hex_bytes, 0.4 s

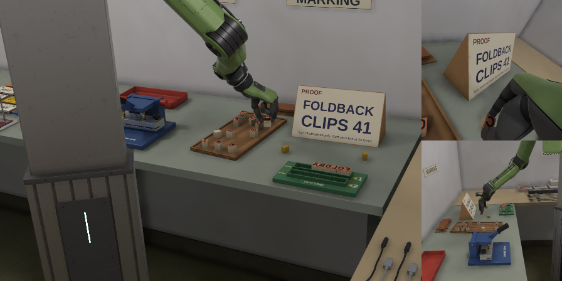R 130 729 1781, 5 99 11, 99 -4 -12, 7, tips 15 32 124, 15 64 125, 7 45 63, -10 42 56. Base. Camera 813, -3 41 91, 100 6 0

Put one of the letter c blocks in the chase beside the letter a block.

7F27FD7F7800800800FFF80080080080080080080080080080080080080080061B
